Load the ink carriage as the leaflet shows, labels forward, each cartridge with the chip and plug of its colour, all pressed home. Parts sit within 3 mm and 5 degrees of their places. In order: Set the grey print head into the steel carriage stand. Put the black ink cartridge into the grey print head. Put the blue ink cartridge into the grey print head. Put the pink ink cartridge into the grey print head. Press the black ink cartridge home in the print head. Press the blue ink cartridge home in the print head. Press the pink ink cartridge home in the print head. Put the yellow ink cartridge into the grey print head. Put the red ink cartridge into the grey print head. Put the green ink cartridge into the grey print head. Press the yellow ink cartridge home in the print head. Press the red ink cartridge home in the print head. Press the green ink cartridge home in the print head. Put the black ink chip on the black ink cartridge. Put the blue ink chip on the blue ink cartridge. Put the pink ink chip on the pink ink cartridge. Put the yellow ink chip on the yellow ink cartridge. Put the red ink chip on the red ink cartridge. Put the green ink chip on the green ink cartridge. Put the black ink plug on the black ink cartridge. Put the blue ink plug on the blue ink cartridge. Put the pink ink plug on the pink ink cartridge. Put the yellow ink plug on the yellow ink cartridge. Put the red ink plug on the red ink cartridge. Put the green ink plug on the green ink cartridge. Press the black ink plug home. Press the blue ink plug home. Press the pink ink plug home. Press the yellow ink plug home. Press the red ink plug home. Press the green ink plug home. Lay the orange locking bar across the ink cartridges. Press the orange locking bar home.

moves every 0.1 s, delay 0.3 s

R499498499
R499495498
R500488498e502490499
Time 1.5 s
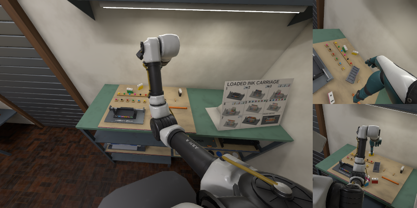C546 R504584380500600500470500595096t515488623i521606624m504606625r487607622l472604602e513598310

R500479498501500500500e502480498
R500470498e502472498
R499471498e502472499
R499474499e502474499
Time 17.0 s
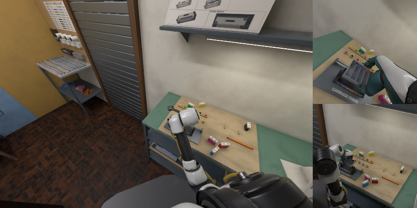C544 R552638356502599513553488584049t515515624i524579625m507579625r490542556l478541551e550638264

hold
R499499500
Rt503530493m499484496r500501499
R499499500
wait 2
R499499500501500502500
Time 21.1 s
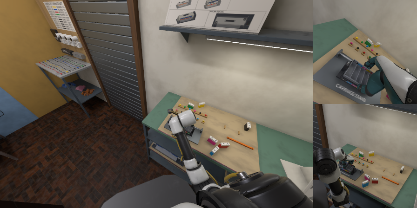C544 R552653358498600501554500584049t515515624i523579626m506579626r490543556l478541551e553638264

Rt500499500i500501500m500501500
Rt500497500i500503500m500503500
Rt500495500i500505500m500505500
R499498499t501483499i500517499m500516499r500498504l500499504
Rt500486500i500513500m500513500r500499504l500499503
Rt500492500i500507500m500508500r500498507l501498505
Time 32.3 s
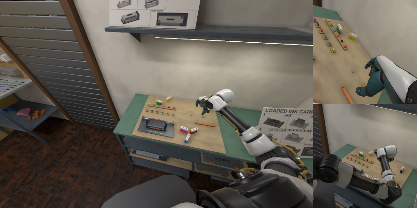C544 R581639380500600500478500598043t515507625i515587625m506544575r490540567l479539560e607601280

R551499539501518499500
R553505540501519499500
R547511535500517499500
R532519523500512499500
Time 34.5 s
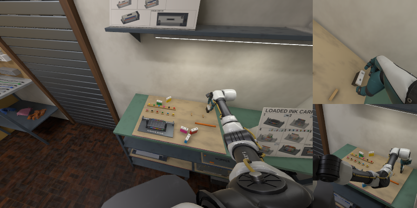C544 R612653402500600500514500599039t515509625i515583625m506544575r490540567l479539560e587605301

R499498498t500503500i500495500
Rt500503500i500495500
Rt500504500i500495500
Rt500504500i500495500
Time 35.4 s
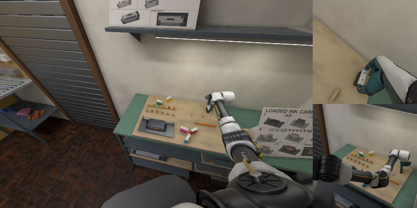C544 R612656402500600500514500599030t515513625i515573625m506544574r490540566l479539560e587606300

R486448493499487500500i503479495m500500497r500500497
R477464489499477500500m500500497r500500497l501501498
R468481486500468500500m500500497r500500497l500500498
R460493482500460500500
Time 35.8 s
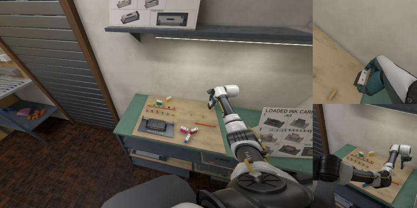C544 R611642402500600500512500599028t515515625i514572625m506544571r490540563l479539556e591603300

R454497480500454501500m500500497r500501497l500500498
R449499479499450501500
R446498479499447501500t502521496m500500497
R446499479499448501500m500501498r499501499l500501499
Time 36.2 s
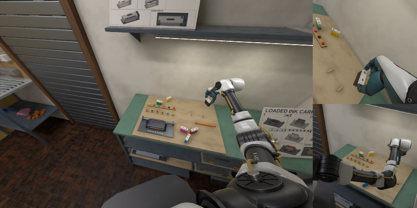C544 R597632396501600500463500593028t515515625i516572625m506544567r490540559l479539553e598599296

R449499480500450501500
R453505481500454501500
R459513483499459501500m500501499r500502499l500501499
R468529486499468501500
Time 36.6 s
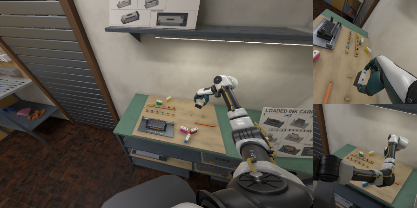C544 R577632388501600500411501546028t515515624i516572625m506544563r490541557l479540552e589600303

R476542489499476501500
R487543493499487500500
R494535496500495500500
R499518498
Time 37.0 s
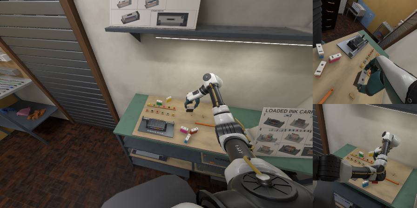C544 R563639383501600500400501499028t515515624i516572625m506545562r490543556l478541551e578603309

hold
hold
hold
R499502499499500500500
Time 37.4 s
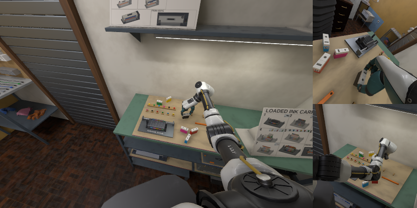C544 R560654381500600499401500487028t515515624i516572625m506545562r490543556l478541551e572606310

R499505499499500501500
R499505499
R500502499500500501500
hold
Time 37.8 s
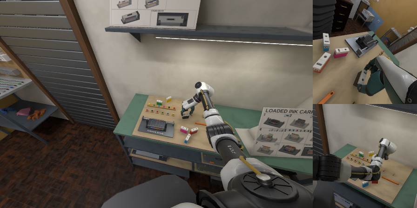C544 R560655381500600499401500488028t515515624i516572625m506545562r490543556l478541551e571606311

hold
Rt502516497i501484496
Rt500505499i500494499
Rt500499500i500501500
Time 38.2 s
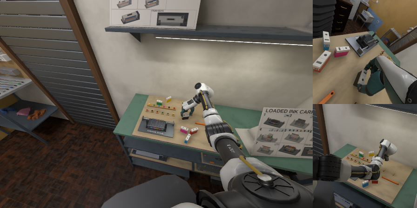C544 R560656381499600498401498487028t515515624i516572625m506545562r490543556l478541551e571606311

Rt500497500i501503500
Rt500496500i501505500
Rt500487500i500517500m500499505r500498503l500500503
Rt500491500i500514500m500499506r500498506l500499503
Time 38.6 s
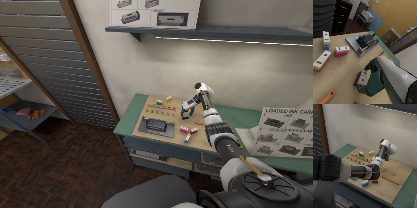C544 R560656381499600499401499487030t515514624i515573625m506545562r490543556l478541551e571606311

Rt500495500m500500506r500500505l501498506
Rt500501500i500502500m500500506r500500503l500499504
Rm500499505r500500502
R499496499m500499504r500500502l500500502
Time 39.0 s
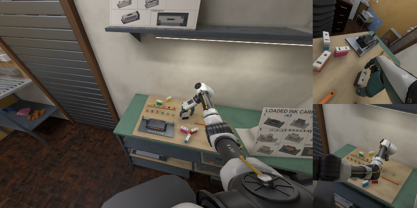C544 R560656381499600499401499487048t515503624i515589626m506544567r490541560l478541554e571606311

R499487498501500499500r500500502
R499479498m500500501r500500502
R499480498501500499500m500500501l501500501
R500487498r500499501
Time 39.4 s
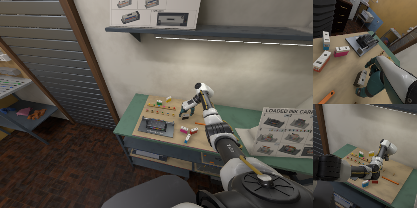C544 R560655381499600499401499488047t515504625i515590626m506544573r490541563l478540558e571606310

Rr500499501
Rr500499501
R499498499
hold
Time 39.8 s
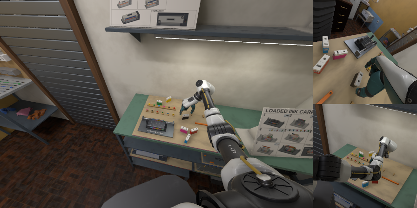C544 R560649382500600500401500487047t515504625i515590626m506544574r490541565l479540559e573606310

R498495498t500502500i499497500
R497483498500502500500t500511500i500489500m500500499r500500499
R495471498500505499500t500502500i500498500m499500500r500500501
R486471498500515499500t501515499i501487499m500500499r500500499
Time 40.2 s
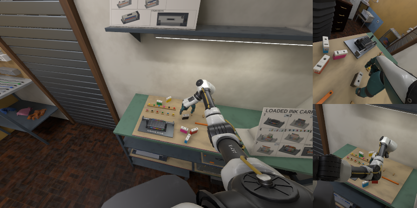C544 R560649381500600500401500487047t515504625i515590626m506544574r490540566l479540559e573605310

R473480497500527500500t500496500i500505500m500500501r500500501
R462490496500538500500
R456496495501544500500
R454498495501545501500
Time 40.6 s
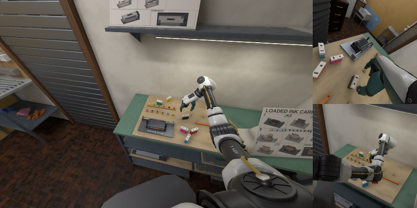C544 R557641381501600500400501497036t515512625i515582626m506544574r490540566l479540559e576606308

R455498496501544501500
R460498497500541501500t500499500
R465499497500536500500l500499501
R475499498500525499500
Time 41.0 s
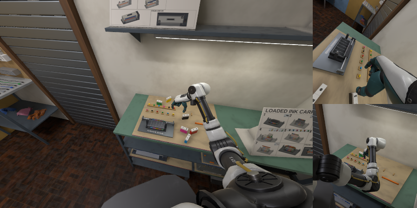C544 R539639380500600500419500558043t515507625i515588626m506544575r490540566l479540559e569622295

R487499498500513499500
hold
R500499499
R499499499500500500500
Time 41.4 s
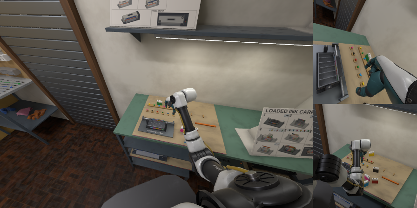C544 R527638380500600500451500587044t515506625i515588626m506544575r490540566l479539560e550628291

hold
hold
B499504500
R500498499 B497514499
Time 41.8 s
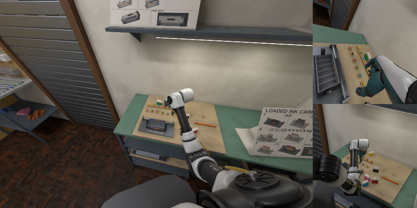C544 R526639380500600500453500588044t515506625i515588626m506544575r490540566l479539560e549629291

B495527499
B492539498
B491548498
B490552498
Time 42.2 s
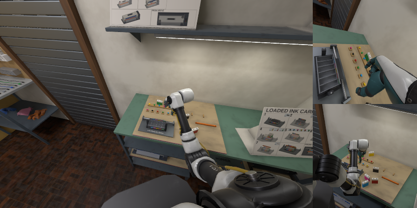C544 R525639379500600500453500588044t515506625i515588626m506544575r490540566l479539560e545629289

B490550498
B491543498
B493534499
B496521500
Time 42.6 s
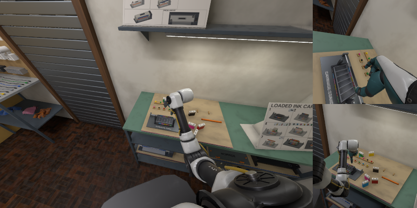C544 R526638379500600500453500588044t515506625i515588626m506544575r490540566l479539560e548629290

hold
hold
hold
hold
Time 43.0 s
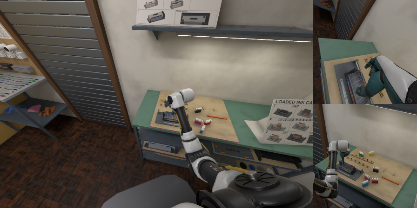C543 R528638380500600500453500588044t515506625i515588626m506544575r490540566l479539560e552629292

hold
hold
hold
hold
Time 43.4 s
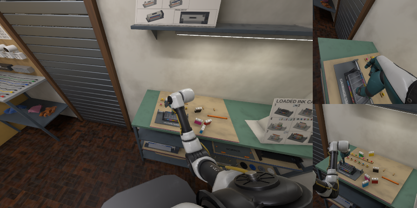C544 R527639380500600500453500588044t515506625i515588626m506544575r490540566l479539560e549629290

hold
R505498501500505500500
R512498503500511500500
R523498506500521500500
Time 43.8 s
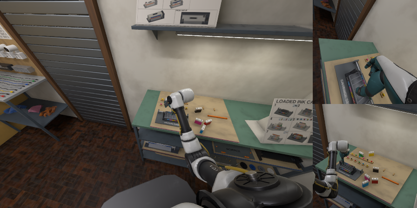C544 R527639380500600500453500588044t515506625i515588626m506544575r490540566l479539560e550629291

R534499509500529500500
R544499512500537500500
R551498515500543499500
R557498517500549499500
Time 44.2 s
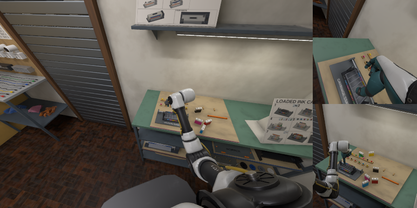C544 R533639382500600500473500596044t515506625i515588626m506544575r490540566l479539560e553628291

R559498518501551499500
R561498518500553499500
R559497518500551499500
R555498516500547499500
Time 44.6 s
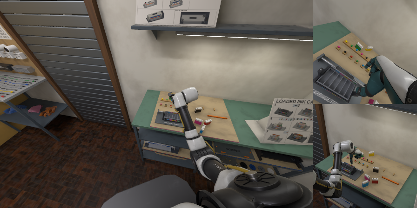C544 R555639388499600499534501594044t515506625i515588626m506544575r490540566l479539560e556625295

R551499515500544498500
R542502512500537499500
R533508509500530499500
R521519504500519499500
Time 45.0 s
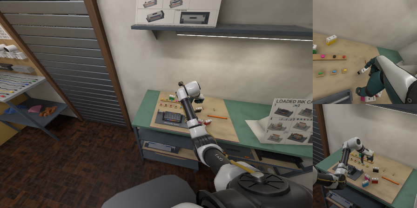C544 R579639396499600500586501551044t515506625i515588626m506544575r490540566l479539560e557614308

R510526501500510499500
R503520499
R500507499
hold
